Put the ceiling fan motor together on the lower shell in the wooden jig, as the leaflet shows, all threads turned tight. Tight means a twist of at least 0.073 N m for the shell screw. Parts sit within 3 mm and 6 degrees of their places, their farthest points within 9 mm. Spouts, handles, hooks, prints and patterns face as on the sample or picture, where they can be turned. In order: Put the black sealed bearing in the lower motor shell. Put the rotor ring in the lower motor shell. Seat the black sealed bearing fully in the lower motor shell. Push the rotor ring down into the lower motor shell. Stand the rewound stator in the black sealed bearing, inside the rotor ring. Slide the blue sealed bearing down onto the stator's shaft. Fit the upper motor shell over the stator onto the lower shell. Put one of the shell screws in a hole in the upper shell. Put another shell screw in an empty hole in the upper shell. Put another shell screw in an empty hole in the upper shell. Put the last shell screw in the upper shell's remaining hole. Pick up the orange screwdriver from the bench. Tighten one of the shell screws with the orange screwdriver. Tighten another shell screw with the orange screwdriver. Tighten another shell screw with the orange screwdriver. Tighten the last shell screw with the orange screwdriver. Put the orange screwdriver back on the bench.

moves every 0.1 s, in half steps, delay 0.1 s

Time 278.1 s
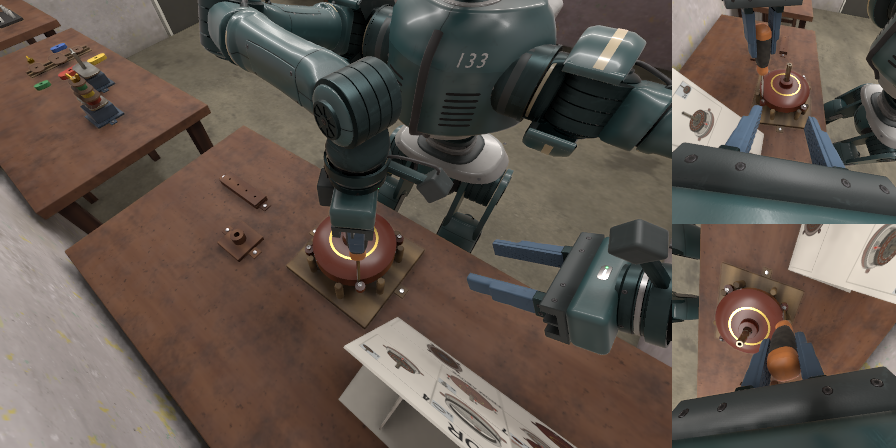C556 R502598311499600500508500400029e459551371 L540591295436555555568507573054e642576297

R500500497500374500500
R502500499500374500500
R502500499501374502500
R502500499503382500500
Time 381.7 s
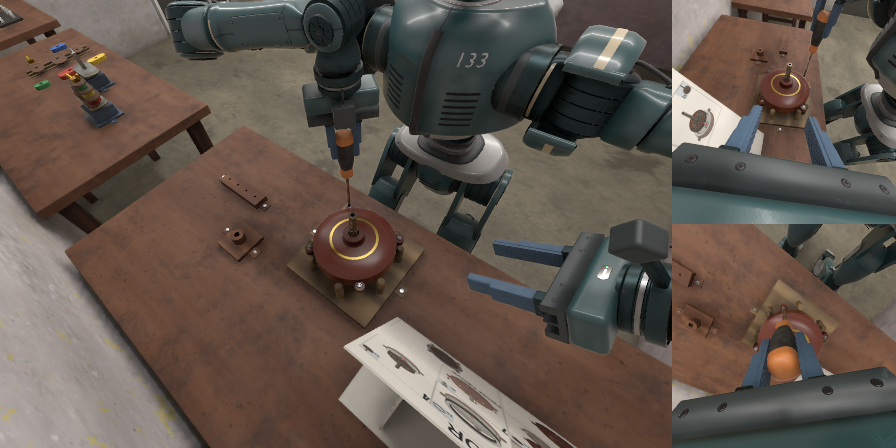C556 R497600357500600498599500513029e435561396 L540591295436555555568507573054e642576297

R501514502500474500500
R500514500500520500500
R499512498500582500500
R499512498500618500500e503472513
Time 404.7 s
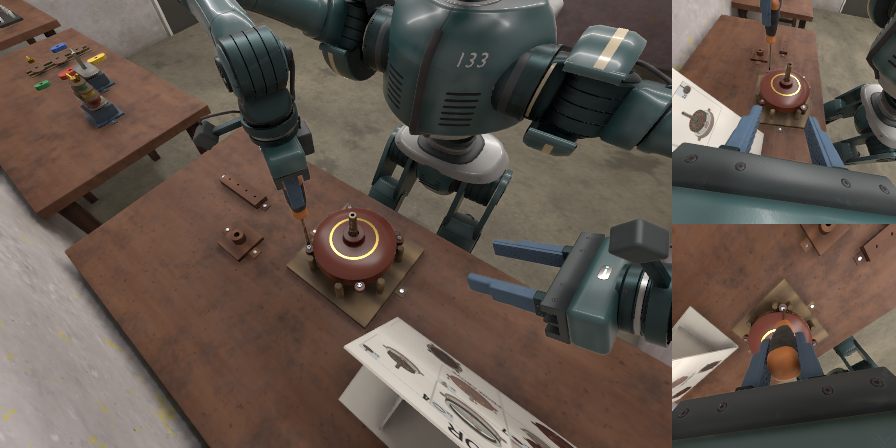C556 R477599332501600502435499576029e442541398 L540591295436555555568507573054e642576297

R498500501500374500500e489524493
R498500501500376500500
R501500502500376500500
R500500500500374500500
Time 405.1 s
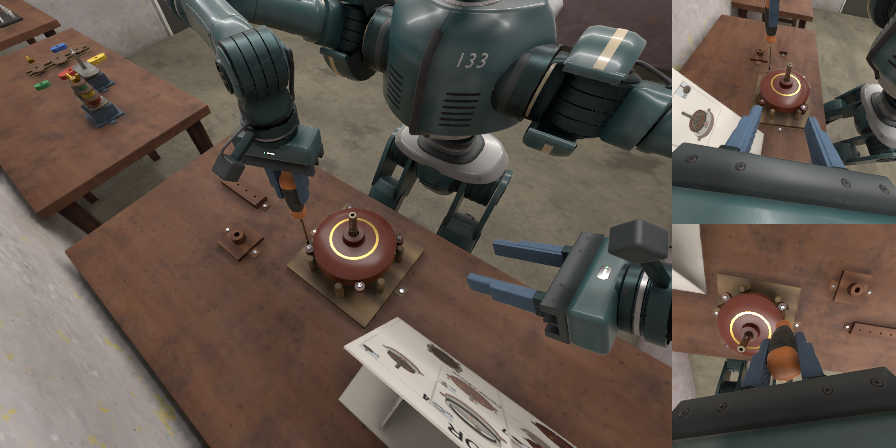C556 R476599332500600502400500508029e440547396 L540591295436555555568507573054e642576297

R500500500500372500500
R500500500500374500500e493520495
R500500500502374499500
R499498498500376500500
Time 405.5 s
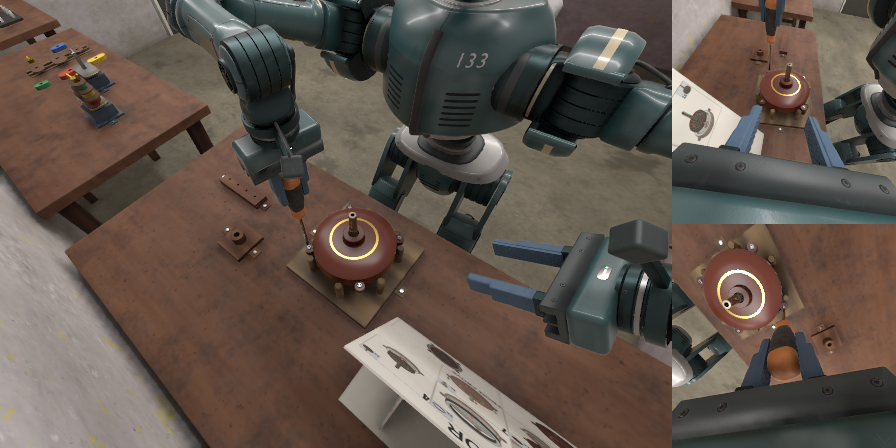C556 R476599332499600501432500427029e438551395 L540591295436555555568507573054e642576297

R499500498500374500500
R500500500500374500500e495518497
R500500500501374502500
R499500498500374500500
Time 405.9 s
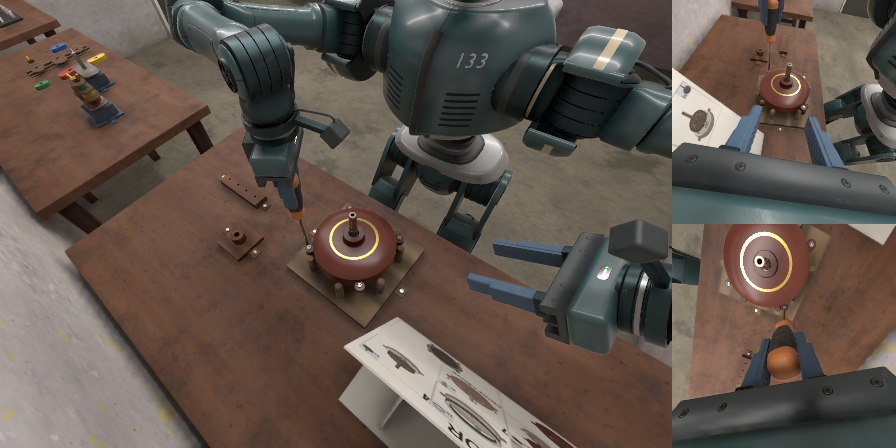C556 R476598332498600499515500401029e437556394 L540591295436555555568507573054e642576297

R502500499502374499500
R502500499502374499500
R502500499500374500500e499514493
R502500499500384500500
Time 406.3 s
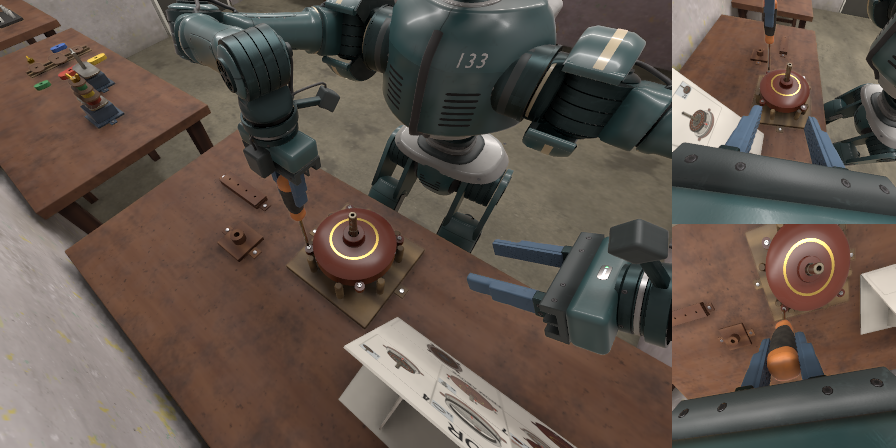C556 R476599331500600499586500450029e436561393 L540591295436555555568507573054e642576297

R500500500500424500500
R500500500500470500500
hold
hold
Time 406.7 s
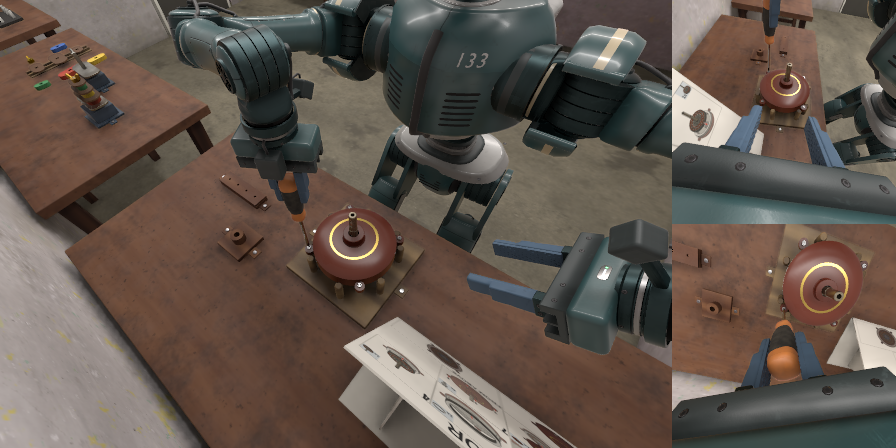C556 R476599331500600499598500482029e436562392 L540591295436555555568507573054e642576297

R500508500500482500500
R502516499500472500500
R500514500500520500500
R500506500500584500500
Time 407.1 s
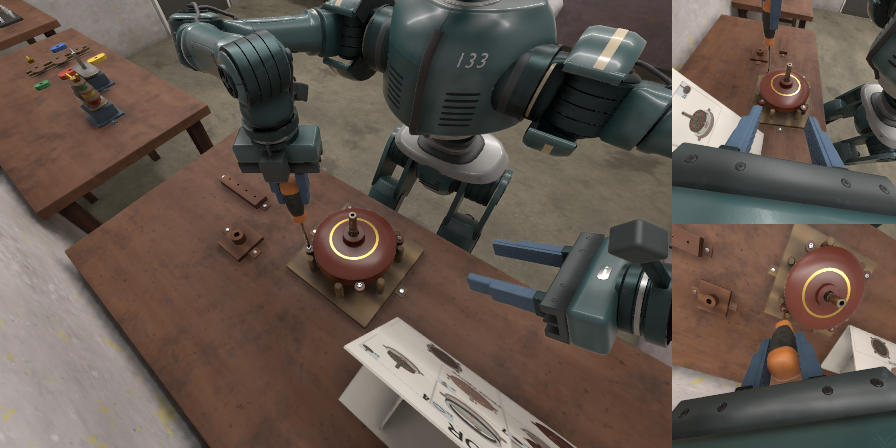C556 R476600331500600499599500485029e436563392 L540591295436555554568507573054e642576297

R498506501500618500500e502482506
R498506501500626500500
R498506501500626500500
R498506501501626502500
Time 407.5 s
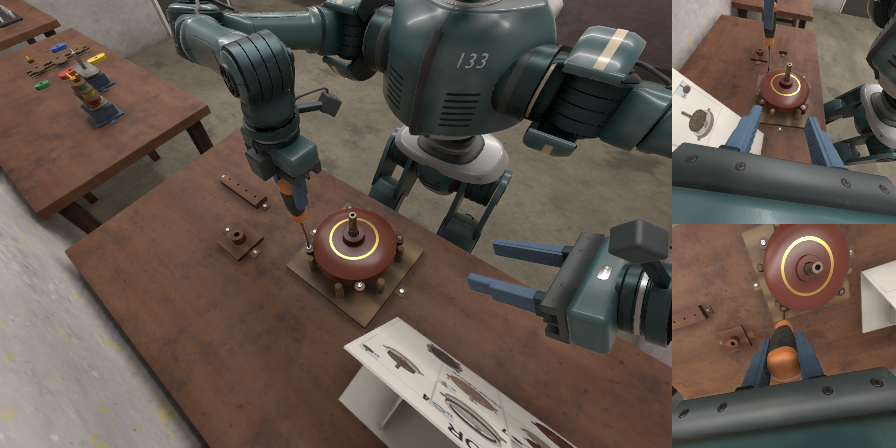C556 R476600332499600499554499416029e436559393 L540591295436555554568507573054e642576297

R498506501501626502500e505478503
R497506503501626502500
R497506503501626502500
R497506503501628502500
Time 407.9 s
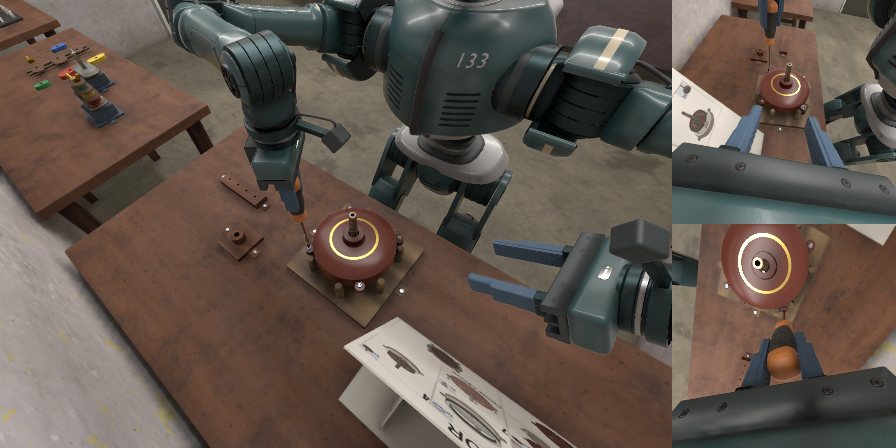C556 R476600332499600499470499405029e437555394 L540591295436555554568507573054e642576297

R498506504503628500500e508474504
R500506503503626500500
R500506503503626500500
R500506503503624500500
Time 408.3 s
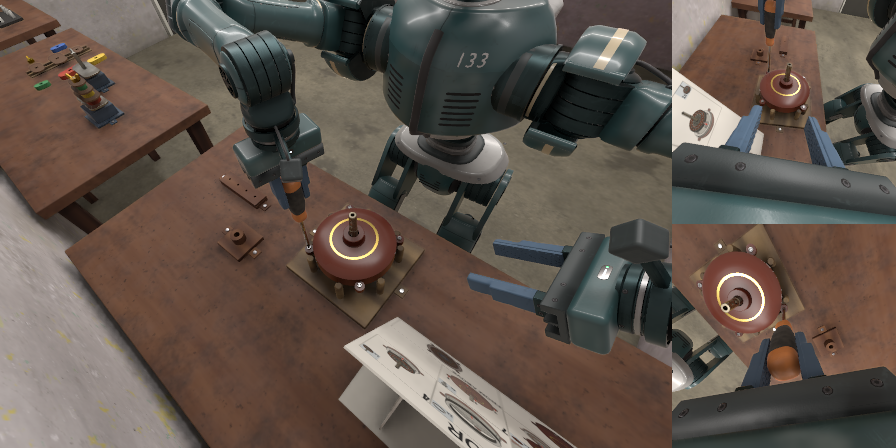C556 R476600332500600500407500463029e438551396 L540591295436555555568507573054e642576297

R500506503503626500500
R500506503503628500500e513472503
R500506500504626499500
R500504500504626499500
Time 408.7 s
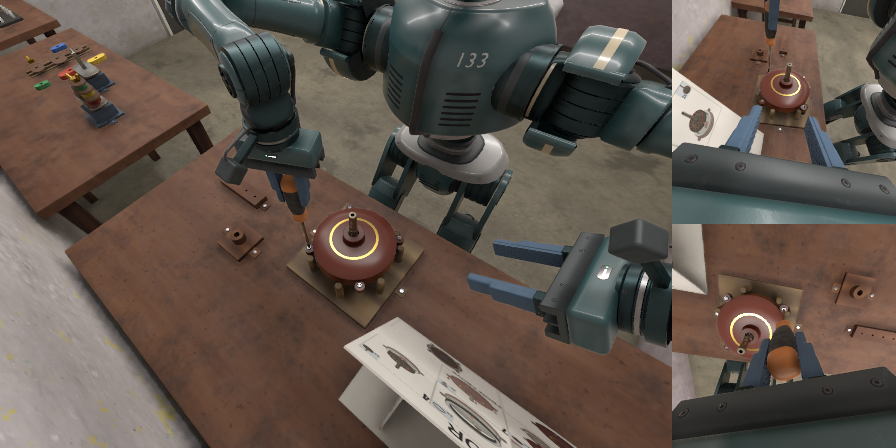C556 R476600332501600500413501549029e440546397 L540591295436555555568507573054e642576297

R500504500503626500500
R501504502502626499500
R500504500502626499500e516468507
R500502500502614499500
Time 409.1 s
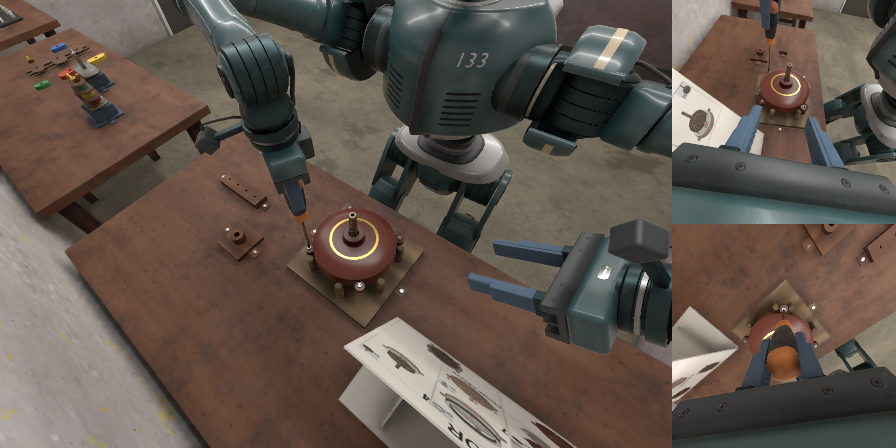C556 R476600331501600500483500599029e443540398 L540591295436555555568507573054e642576297

R500496500502554499500
R501488502500482500500
R501488502500422500500
R501494502500392500500
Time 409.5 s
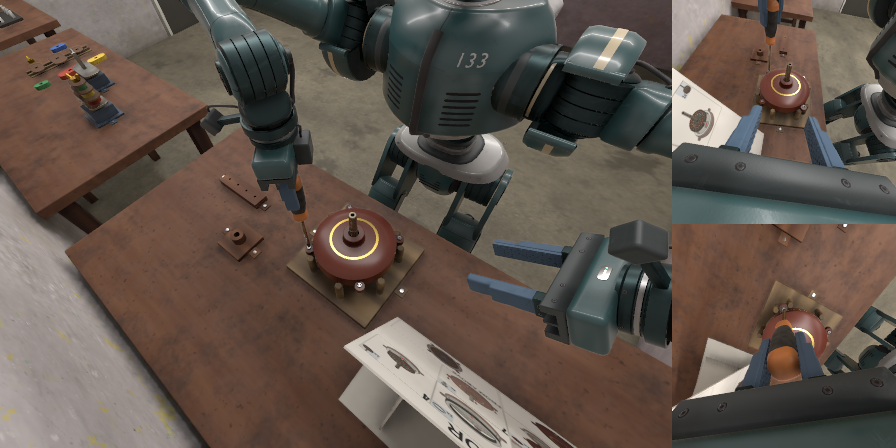C556 R477599332501600500483500599029e443540398 L540591295436555555568507573054e642576297

R498498501500378500500
R498500501500376500500
R498500501500374500500e492522491
R500500500501374502500
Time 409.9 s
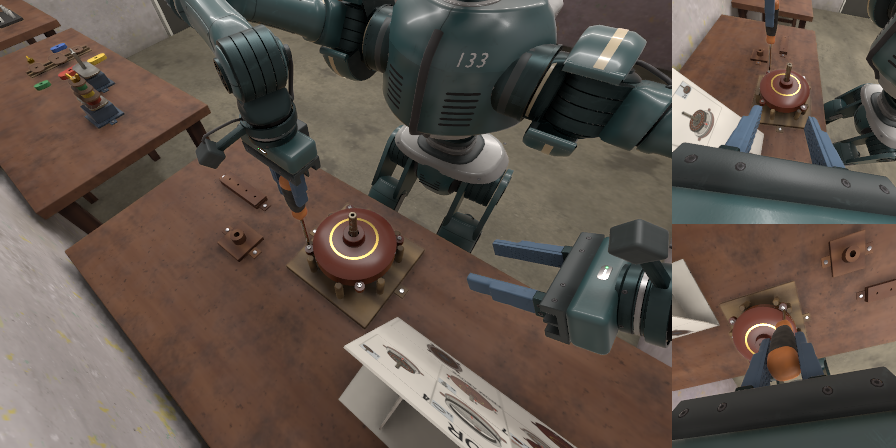C556 R476599332501600501413500550029e440545397 L540591295436555555568507573054e642576297

R500500500501374502500
R500500500500374500500
R498500501502376499500
R498500501502374499500e493520495
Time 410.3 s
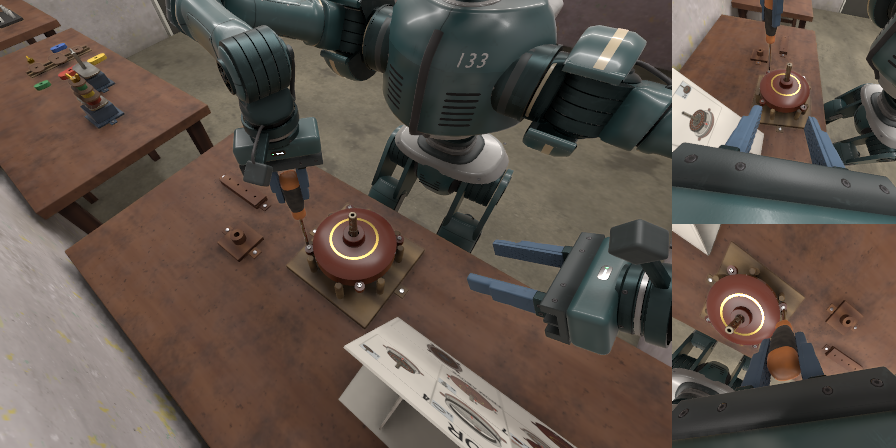C556 R476599332499600501407500463029e439551395 L540591295436555554568507573054e642576297

R500500500500374500500
R500500500500374500500
R499500498500376500500
R499500498500374500500
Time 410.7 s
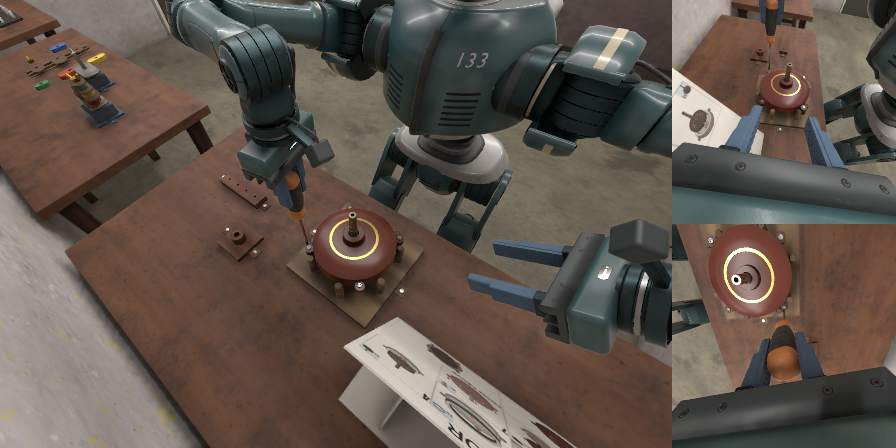C556 R476599332499600500470500405029e437555394 L540591295436555555568507573054e642576297

R502500499500374500500e496516495
R502500499500374500500
R502500499500374500500
R500500500503376500500
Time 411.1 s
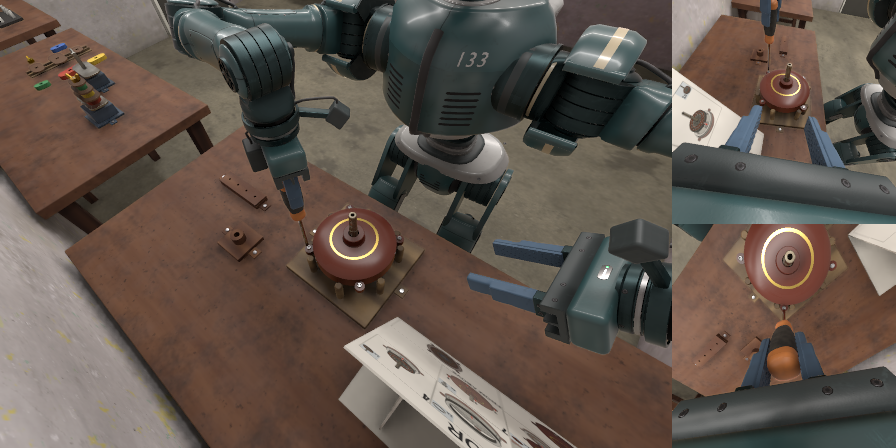C556 R476599331499600499556499417029e436559393 L540591295436555555568507573054e642576297

R500500500501374502500e500506497
R502500499500382500500e501490504
R502500499500424500500
R499498498500470500500
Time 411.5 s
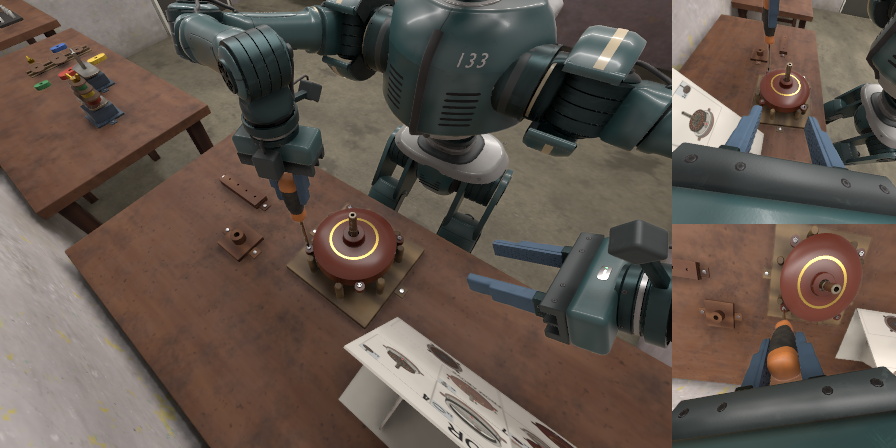C556 R476599331500600499598500481029e436559393 L540591295436555555568507573054e642576297

hold
hold
R501508502500482500500
R501516502500474500500
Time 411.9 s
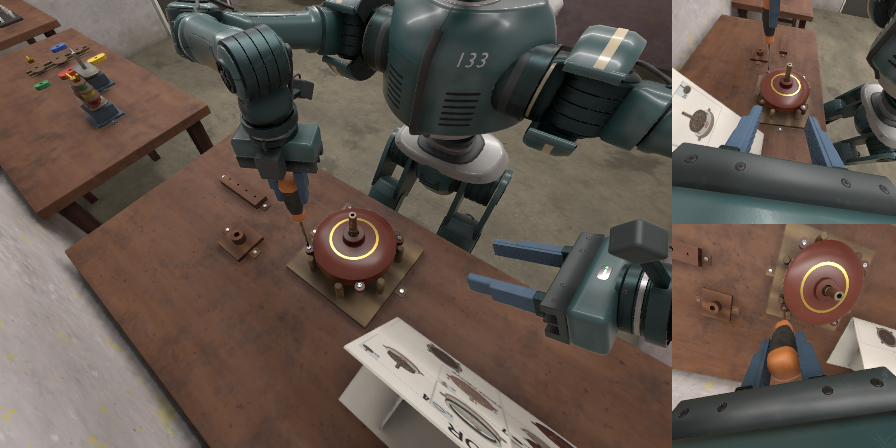C556 R476599331500600499599500486029e436560393 L540591295436555555568507573054e642576297

R500514500500520500500
R500506500500582500500
R498506501500616500500e502480509
R498506501500626500500
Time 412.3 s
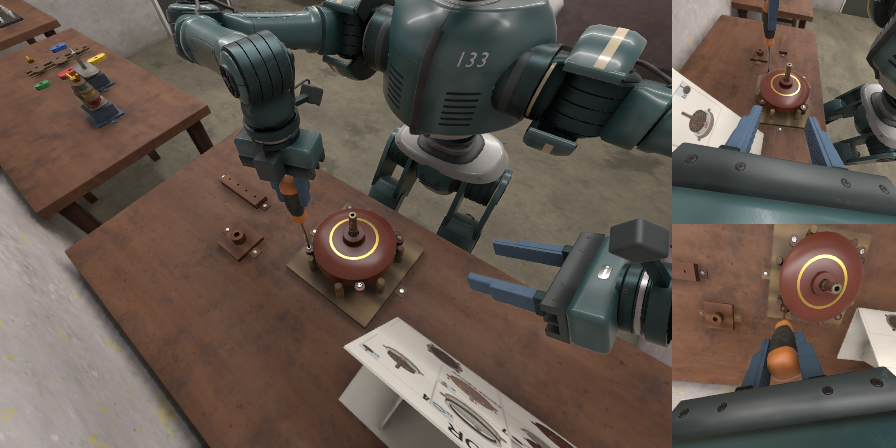C556 R476600331499600499585500448029e436559394 L540591295436555555568507573054e642576297

R498506501500628500500
R498506501501626502500
R498506501501626502500e507478502
R497506503501626502500
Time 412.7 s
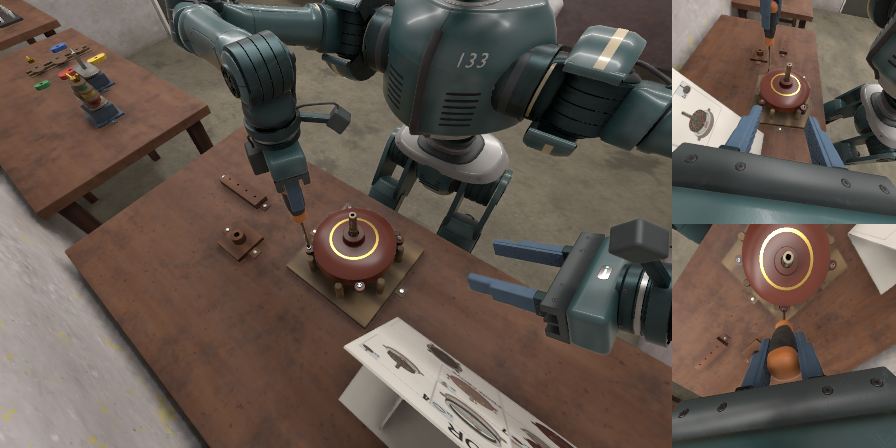C556 R476600332499600499513499401029e437555395 L540591295436555555568507573054e642576297

R497506503501626502500
R497506503501628502500e508476504
R498506504503628500500
R500506503503626500500
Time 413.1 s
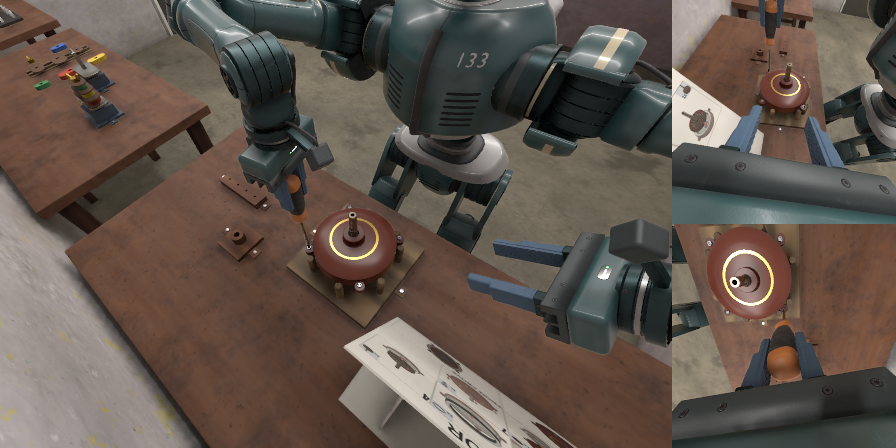C556 R476600332500600500431500427029e438550396 L540591295436555555568507573054e642576297

R500506503504626502500
R500506503504626502500e514472501
R500506503503626500500
R500506503503626500500
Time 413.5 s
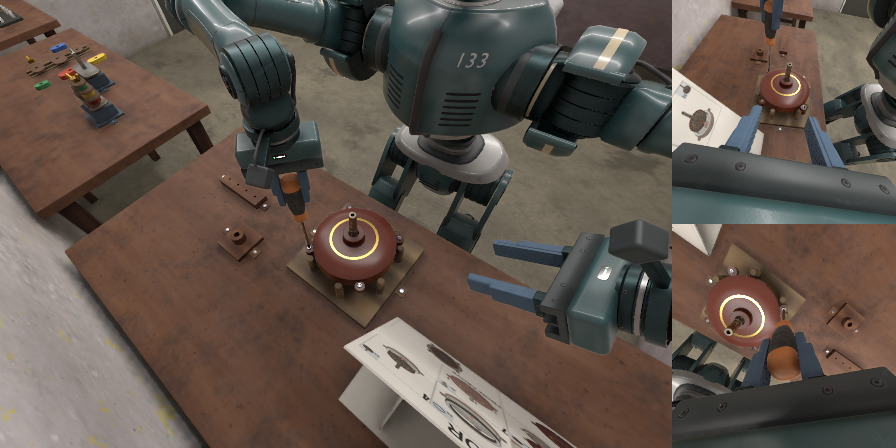C556 R476600332500600500400500507029e440545397 L540591295436555555568507573054e642576297

R501506502503626500500e515470503
R501506502503626500500
R500504500503626500500
R500504500502624499500
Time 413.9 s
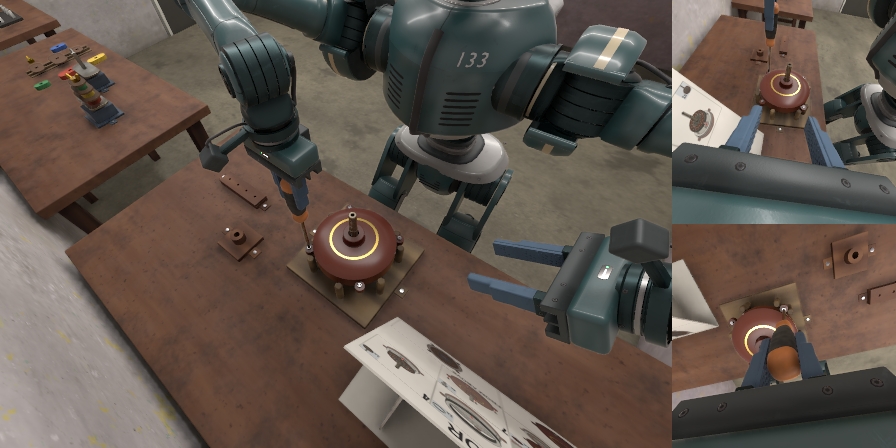C556 R477600332501600500443500582029e443539398 L540591295436555555568507573054e642576297

R498504501502624499500e521468506
R500502500502614499500
R500496500502556499500
R500488500500484500500
